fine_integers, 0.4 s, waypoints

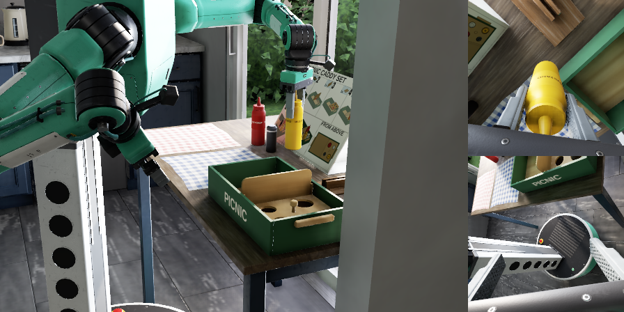R 219 -466 293, 10 74 -66, 62 -57 -54, 110. L 483 175 213, -1 1 -100, -46 -89 0, 47. Base. Camera 476 -1405 630, -10 94 -33, 99 11 1
21906,-46577,29270,-22234,-7224,-4513,11000,48310,17465,21340,-30455,7377,221,4685,0,0,0

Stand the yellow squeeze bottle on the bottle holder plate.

21887,-46655,29226,-22225,-7219,-4518,11000,48447,3318,26011,-29440,10645,168,3692,-4,-1,-4
